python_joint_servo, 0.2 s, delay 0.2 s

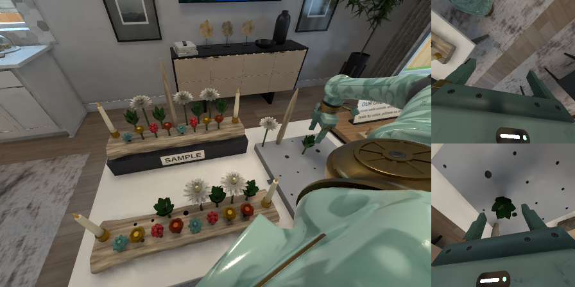R joints 73 100 -98 64 129 -77 -58, 210 -744 130, 0 0 -100, -64 77 0, 76. L joints 137 90 -118 122 144 -128 79, 326 424 309, 0 0 -100, 0 100 0, 110. Torso joints 398. Base. Head -43 44. Camera 105 -56 605, 52 -49 -70, -68 -73 0
right.servo_j([1.271, 1.743, -1.713, 1.122, 2.253, -1.350, -1.010])
right.gripper.move(0.076)
left.servo_j([2.384, 1.572, -2.051, 2.137, 2.513, -2.239, 1.383])
left.gripper.move(0.110)
torso.move(0.398)
base.move(0.000, 0.000, 0.000)
head.move(-0.753, 0.773)

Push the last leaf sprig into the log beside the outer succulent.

right.servo_j([1.224, 1.669, -1.816, 1.066, 2.303, -1.199, -1.092])
head.move(-0.752, 0.773)
